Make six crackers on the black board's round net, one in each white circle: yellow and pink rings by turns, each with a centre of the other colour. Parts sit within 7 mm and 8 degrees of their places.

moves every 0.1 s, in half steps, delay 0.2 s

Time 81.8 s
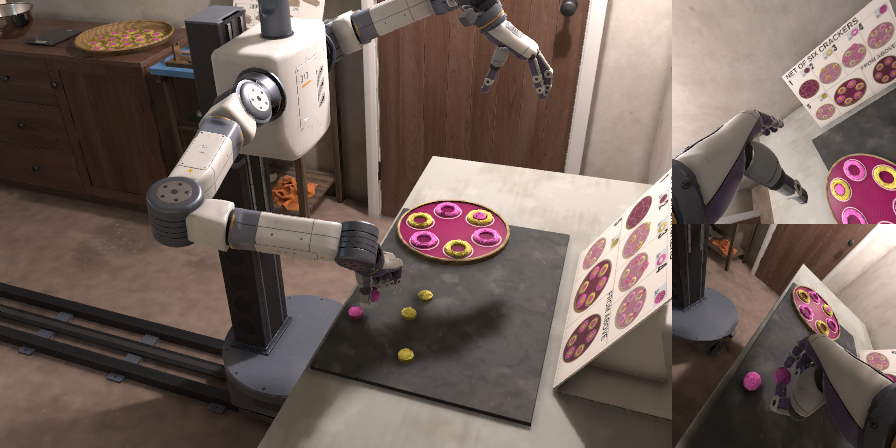C533 R512705515500600500542500591014t517526606i517566608m506544568r490541560l478540554e425647498 L588630576500600500408500539096t515512623i521394624m504394625r487393622l472396602e566601668

R544492608502510499500
R544494608501508497500e546536500
R544496608502508499500
R546498607500510500500
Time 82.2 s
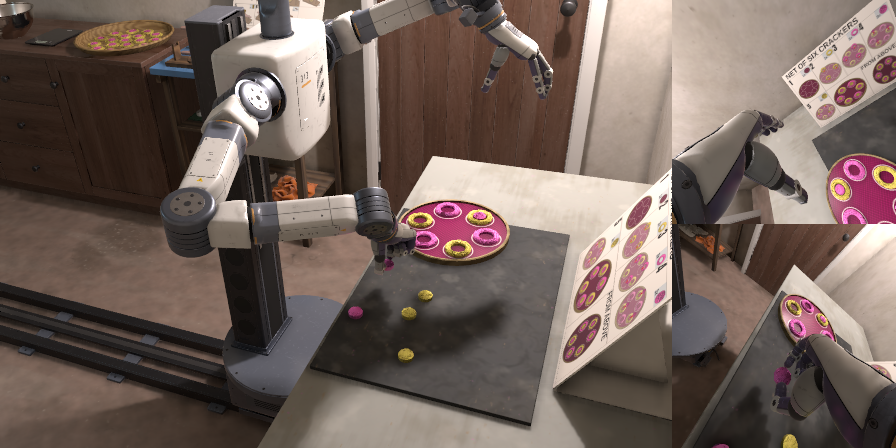C533 R520703534500600500547500588014t517526606i517566608m506544568r490541560l478540555e433654498 L588630576500600500408500539096t515512623i521394624m504394625r487393622l472396602e566601668

R544500608500510500500
R544502608502510499500
R543506606502510499500
R543508606500510500500
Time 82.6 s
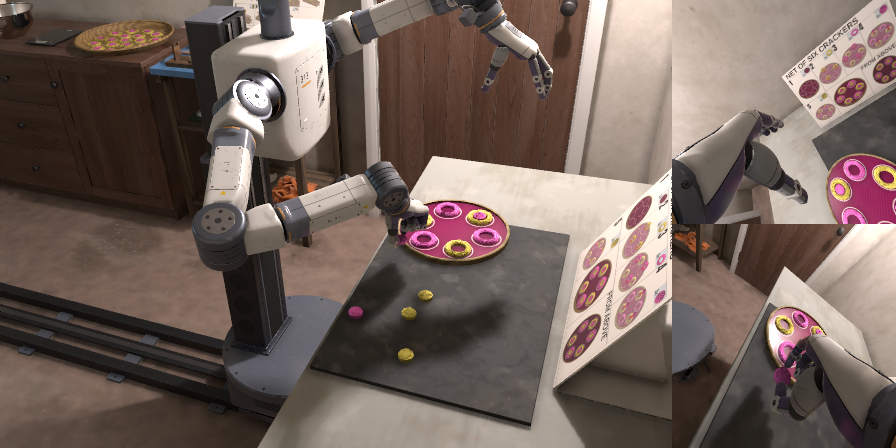C533 R530703558500600500553500585014t517526606i517566608m506544568r490541560l478540555e448664500 L588630576500600500408500539096t515512623i521394624m504394625r487393622l472396602e566601668

R541510598499508498500
R537512587499508498500
R528514567502508499500
R520512548502508499500
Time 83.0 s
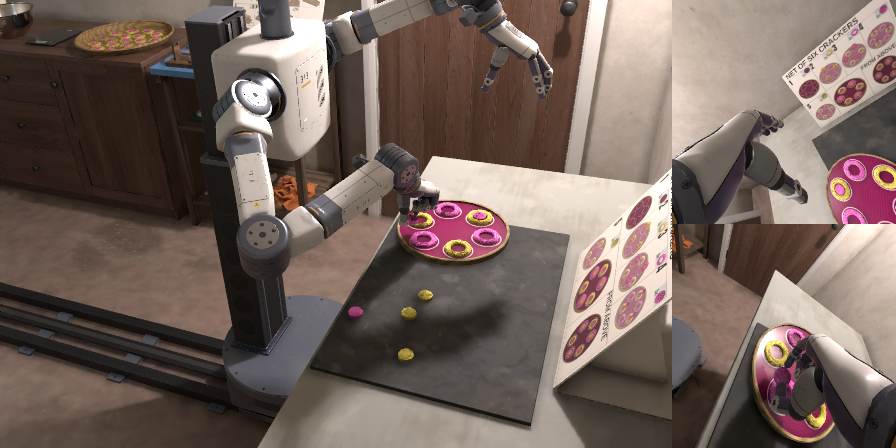C533 R538705578500600500558500581014t517526606i517566608m506544568r490541560l478540555e465674507 L588630576500600500408500539096t515512623i521394624m504394625r487393622l472396602e566601668

R512510530
R506508519
hold
R502502503
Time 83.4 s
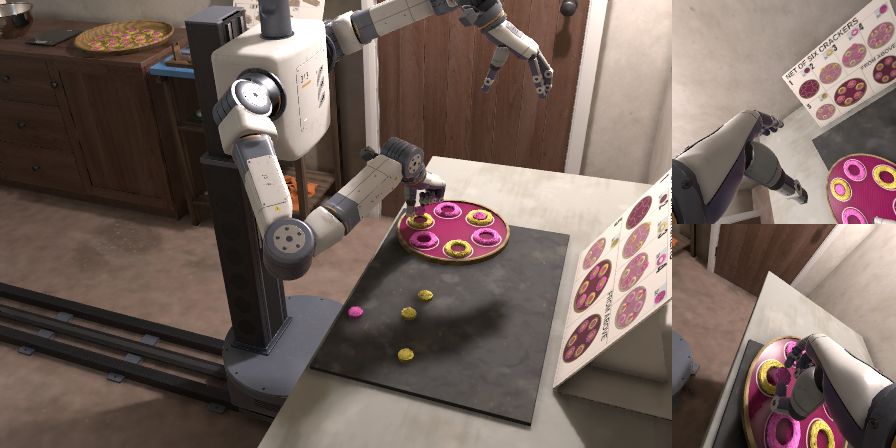C533 R541707585500600500561500579014t517526606i517566608m506544568r490541560l478540555e470678511 L588630576500600500408500539096t515512623i521394624m504394625r487393622l472396602e566601668

hold
R500500500
R500500500500502500500
hold
hold
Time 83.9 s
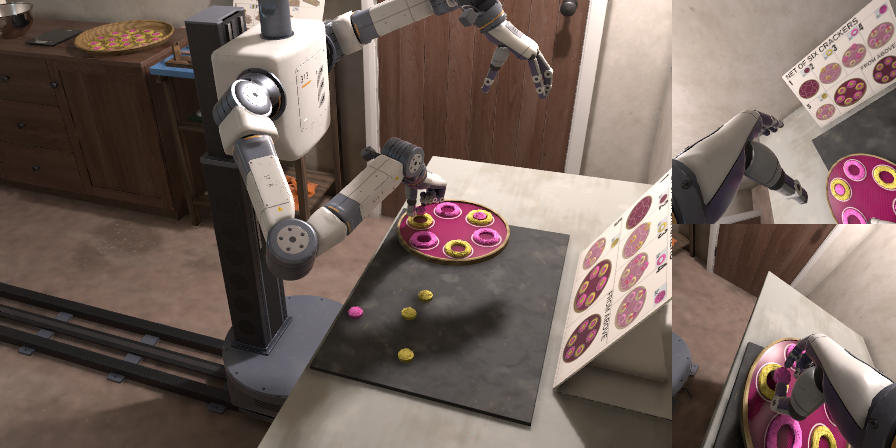C533 R542708586500600500561500579014t517526606i517566608m506544568r490541560l478540555e471678511 L588630576500600500408500539096t515512623i521394624m504394625r487393622l472396602e566601668

R499510498
R497522499
R497526499
R500524500
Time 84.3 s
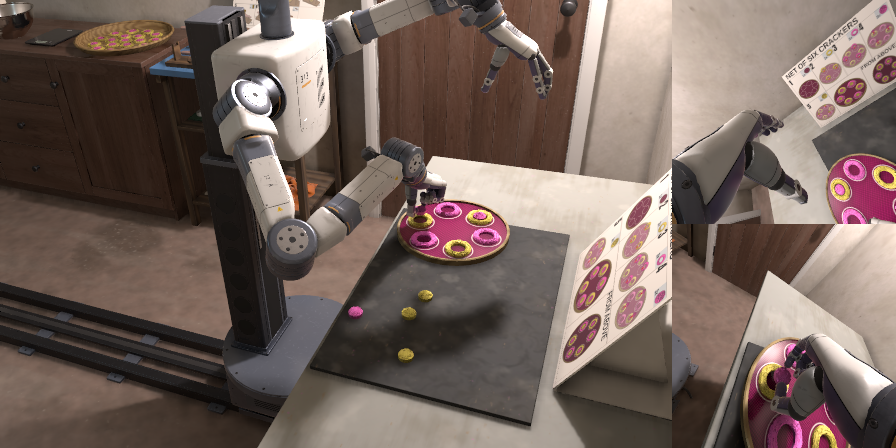C533 R542709586500600500562500579014t517526606i517566608m506544568r490541560l478540555e470679511 L588630576500600500408500539096t515512623i521394624m504394625r487393622l472396602e566601668

R502516499
R502510499
Rt500501500i500499500
R500500500t500499500i500501500
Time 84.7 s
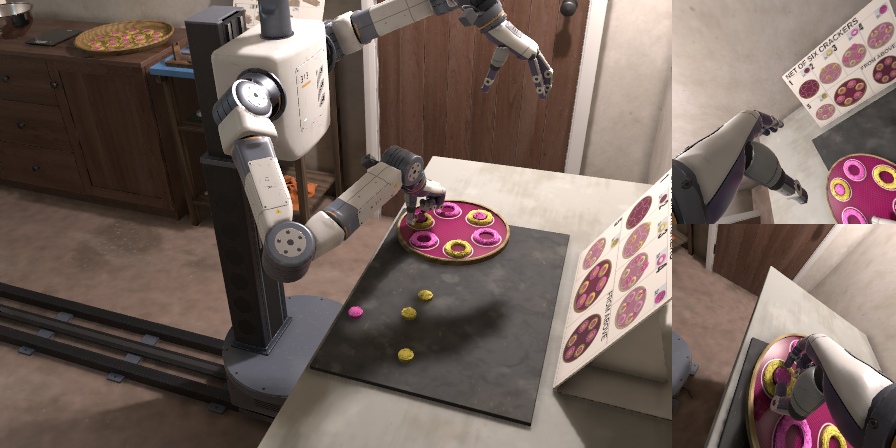C533 R542713586500600500562500579014t517526606i517566608m506544568r490541560l478540555e469680512 L588630576500600500408500539096t515512623i521394624m504394625r487393622l472396602e566601668

Rt500496500i500503500
Rt499494500i499506500
Rt499494500i499508500m500500503r500500502l500500502
Rm500500505r500499504
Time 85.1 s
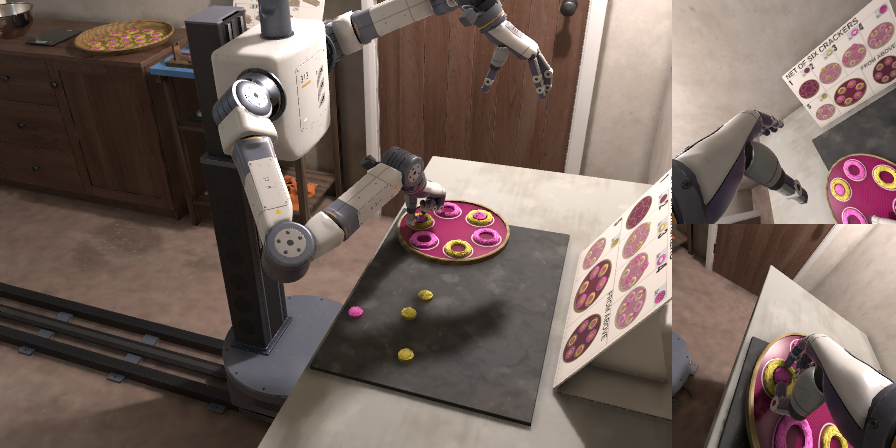C533 R542713586500600500562500579017t517524606i517568608m506544568r490541560l478540555e469680512 L588630576500600500408500539096t515512623i521394624m504394625r487393622l472396602e566601668

Rr500499505l500500503
R500496500m500500503r500499503
R500488500m500500502r500500502
R498480497500498500500l501500501
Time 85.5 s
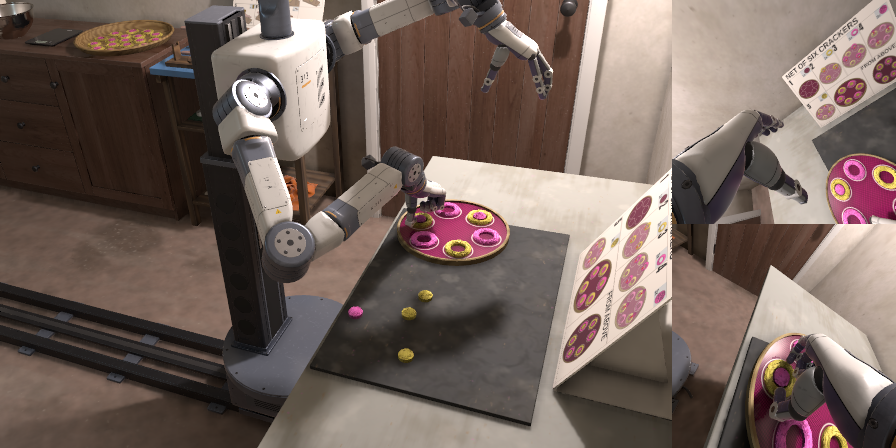C533 R542713586500600500562500579025t516519606i516575608m506544573r490540565l478540558e469680512 L588630576500600500408500539096t515512623i521394624m504394625r487393622l472396602e566601668

R493472488500494500500
R484468472500490500500
R475470450500488500500l500499501
R463476429500488500500
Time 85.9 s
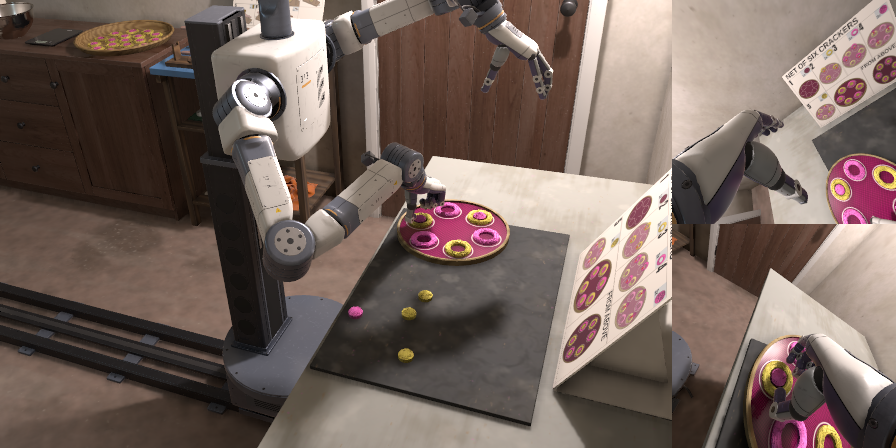C533 R541708585500600500560500580026t516519606i516575608m506544574r490540566l479540559e468677510 L588630576500600500408500539096t515512623i521394624m504394625r487393622l472396602e566601668

R455482411500488500500
R448490403498486501500
R447494401498486501500
R449498400500486500500
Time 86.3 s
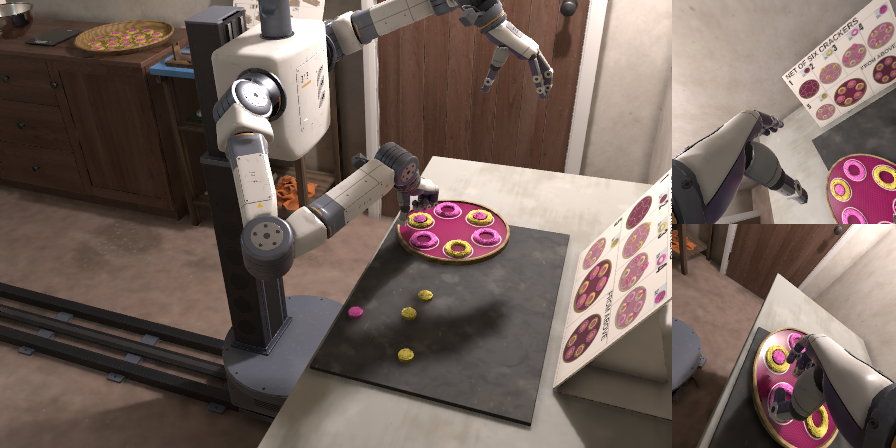C533 R532704567501600500551500586026t516519606i516575608m506544574r490540566l478539559e454668502 L588630576500600500408500539096t515512623i521394624m504394625r487393622l472396602e566601668

R449502400501486502500
R449504400501486502500
R447506401498486501500
R447510401498486501500
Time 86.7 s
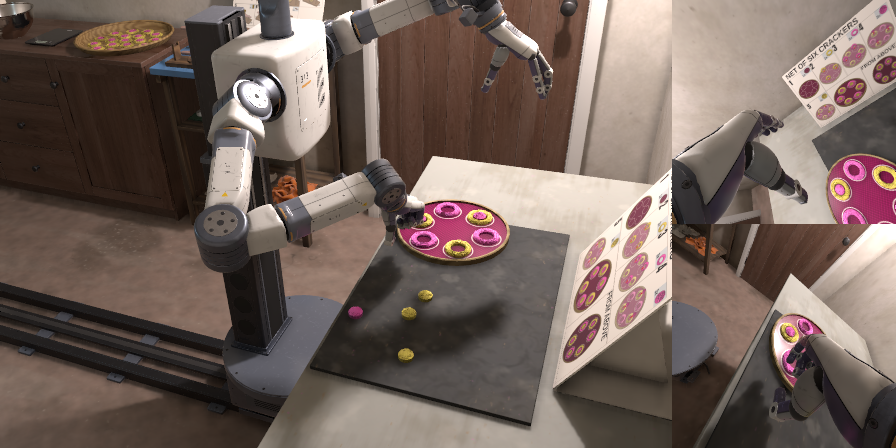C533 R522704550500600500544500590026t516519606i516575608m506544574r490540566l478539559e437657498 L588630576500600500408500539096t515512623i521394624m504394625r487393622l472396602e566601668

R449512400500486500500
R449516400501488502500
R448518398500486500500
R451520408498486501500
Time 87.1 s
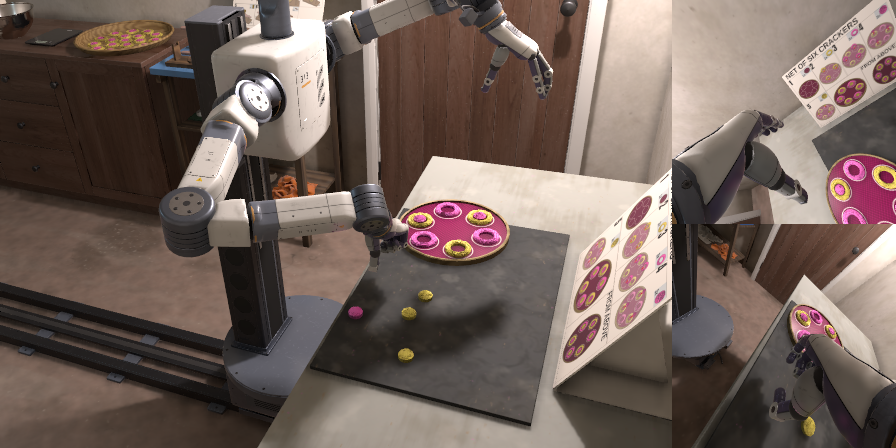C533 R511706527501600500535500594026t516519606i516575608m506544574r490540566l478539559e425648498 L588630576500600500408500539096t515512623i521394624m504394625r487393622l472396602e566601668

R459520422498486501500
R468518438498488501500
R476516454500490500500
R485512469
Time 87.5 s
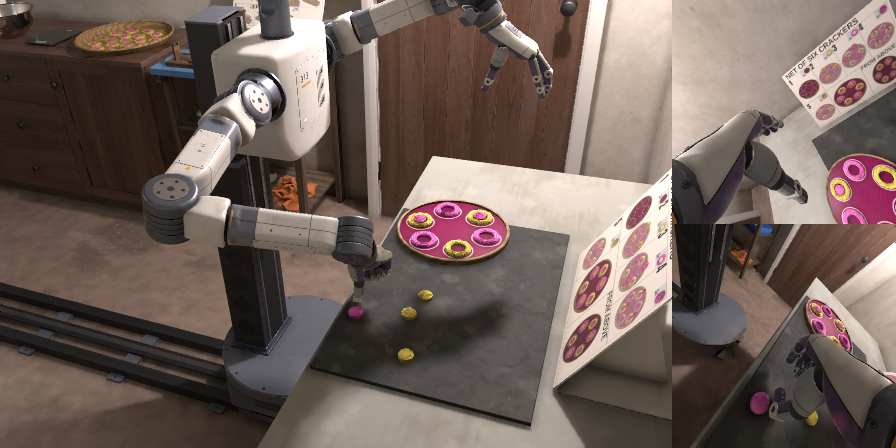C533 R502710511501600500526500597026t516519606i516575608m506544574r490540566l478539559e422644498 L588630576500600500408500539096t515512623i521394624m504394625r487393622l472396602e566601668

R490510483499496503500
hold
R499502498
hold
